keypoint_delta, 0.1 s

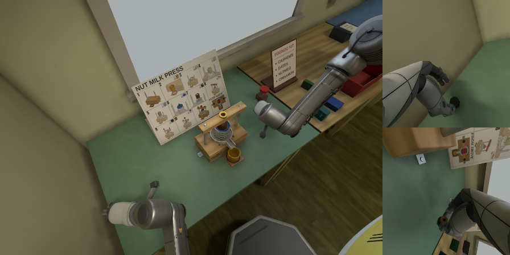R 325 731 551, 67 69 26, -53 20 82, 7, tips 16 33 134, 17 65 135, 7 49 68, -11 47 60. L -298 721 134, -24 96 14, 97 24 2, 59, tips 12 -13 134, 26 -88 136, 7 -89 136, -11 -43 71. Base. Camera 789, -6 83 56, 100 7 0

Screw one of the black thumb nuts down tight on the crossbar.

R508518480509482516520475506t499513496i502487495m500500500r500500500 L500500500496499500505501500t500499500i500500500m500500500r500500500 B500500500
